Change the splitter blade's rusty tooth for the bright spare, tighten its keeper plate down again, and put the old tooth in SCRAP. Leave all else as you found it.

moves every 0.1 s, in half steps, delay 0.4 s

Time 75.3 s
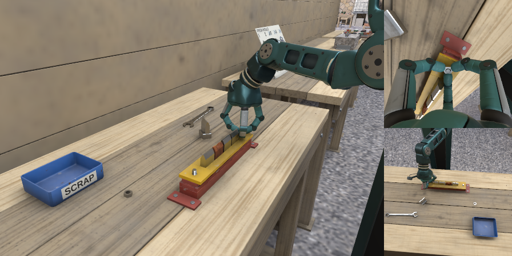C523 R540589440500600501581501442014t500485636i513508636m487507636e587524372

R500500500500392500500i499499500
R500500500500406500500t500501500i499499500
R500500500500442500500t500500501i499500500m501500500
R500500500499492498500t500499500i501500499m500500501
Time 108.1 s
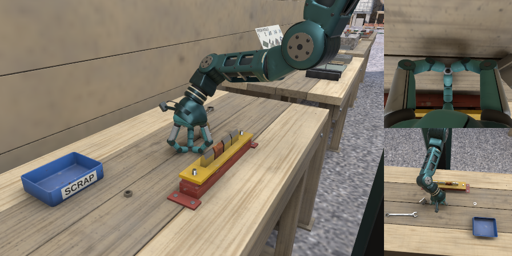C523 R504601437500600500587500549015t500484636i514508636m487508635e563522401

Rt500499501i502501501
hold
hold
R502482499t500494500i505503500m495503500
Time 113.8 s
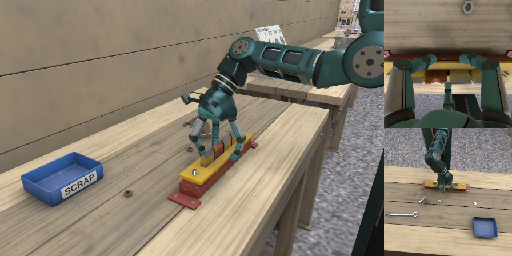C523 R520588416500600500589500546062t500465651i530517651m457525652e585525380

R494454497
R476452497
R449454497
R423474495
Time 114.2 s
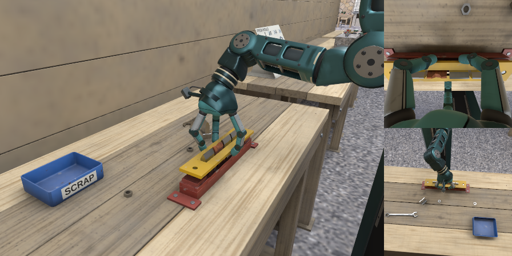C523 R520584416500600500589500546062t500466651i529517651m457525653e585525379

R413494493
R416502494
R425500494
R434498494
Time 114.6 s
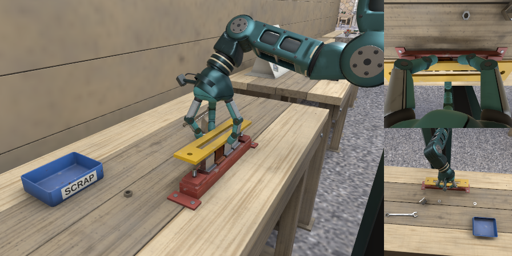C523 R515576415500600500589500546060t500467650i527516651m456525653e582525382

R444498495
R451496496
R458496497
R467496497
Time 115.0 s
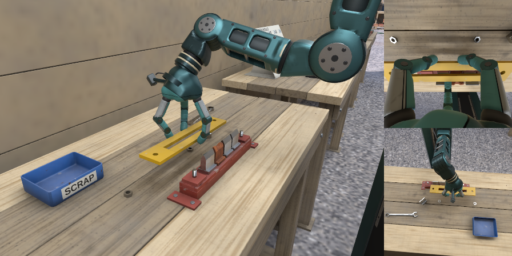C523 R497576413500600500589500546060t500467650i527516651m456525653e571524389

R479494499
R493494499
hold
hold
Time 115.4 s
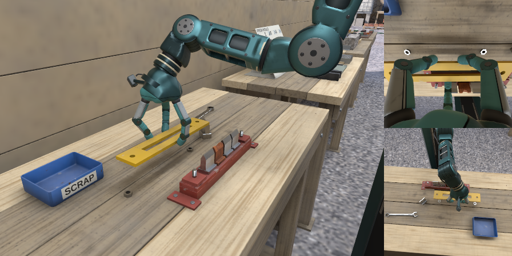C523 R486577412500600500589500546060t500467650i527516651m456525653e562523393

hold
hold
R500512500499500498500
R501528502
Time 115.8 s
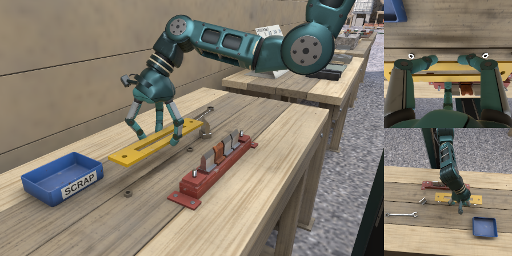C523 R483577412500600500589500546060t500467650i527516651m456525653e560522393

R501542502
R501546502500498500500
R502548499
R502542499
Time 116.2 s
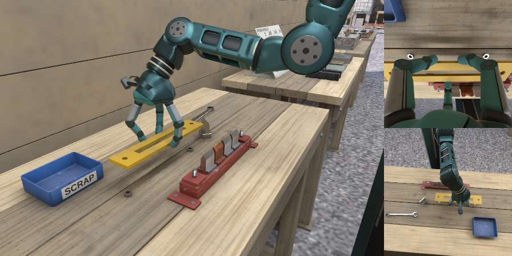C523 R483579412500600500589500546060t500467650i527516651m456525653e559522393

R500534500
R500526500
R500516500
R502514499t500509497i486492494
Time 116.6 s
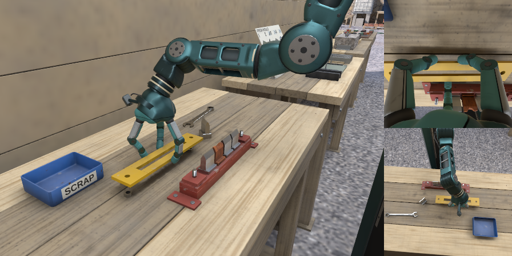C523 R484590413500600500589500546060t500467650i527516651m456525653e559522394

Rt500502499i493496497m524486494
R502502499t500489502i508505502m510494499
Rt500481502i518510502m499500499
Rt500480502i519511502m498501500
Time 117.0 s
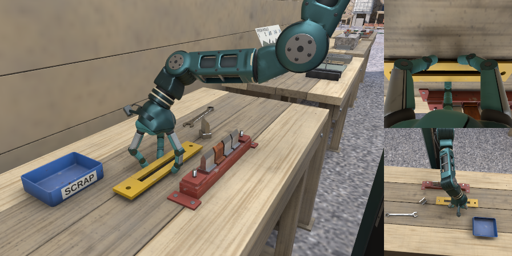C523 R483596413500600500589500546060t500467650i527516650m456525653e557521395

Rt500485501i517510501m497502500
Rt500495500i507504500
Rt500501500i502501500
Rt500502500
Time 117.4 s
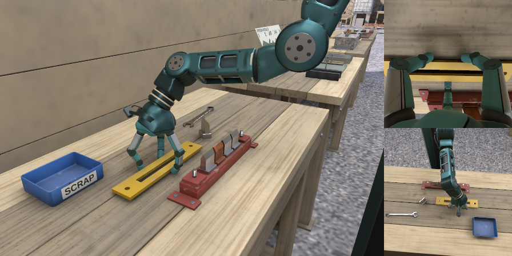C523 R483597412500600500588500547077t500454652i537522652m457525652e557521395

Ri498499500
hold
hold
R502480499t500506500i496497500m505497500
R508458498t500511498i491495499m510494497
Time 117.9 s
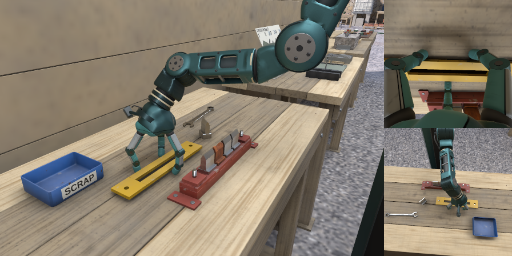C523 R483597413500600500589500547091t500446653i547527652m454527653e557521395

R524444499t500512495i490494495m510494495
R543438496t500511491i490494492m510494490
R558432495t500511487i490494486m511494486
R568432496t500512489i489494488m510494489
R574446495t500507497i499499501m500500501
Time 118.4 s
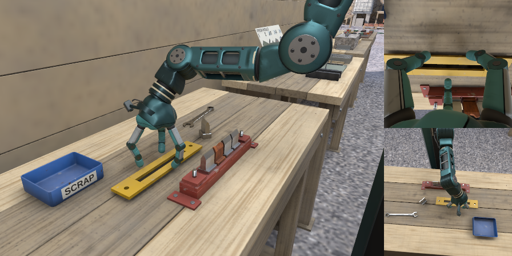C523 R485591412500600500589500547076t500454652i541524652m461523651e559522394

R575468493499502498500t500501502i497498502m502499502
R571490493t500495503i498499498m502499498
R563506495t500497497i499499494m502499495
R555512497t500502496i500500496
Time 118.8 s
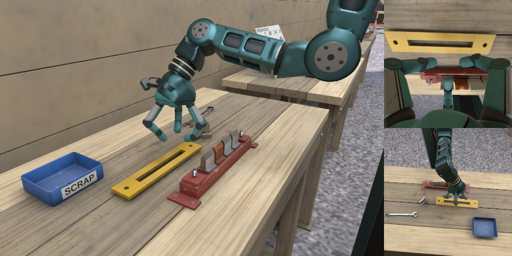C523 R497577411500600500589501547046t500469638i528516638m473515637e570524390

R546512497t500505496i498499498m501499499
R535510498i498499500
R524508499i498499500
R512504498i497498499m503498499
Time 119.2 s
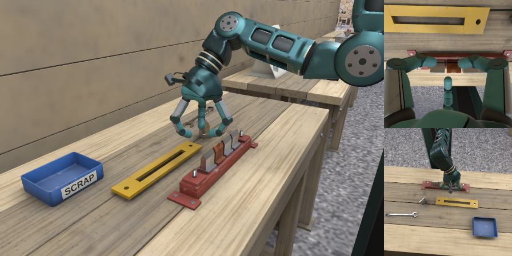C523 R512575410500600499589500546046t500467639i526515637m474515637e581525383

Ri499500500m501500500
hold
hold
hold
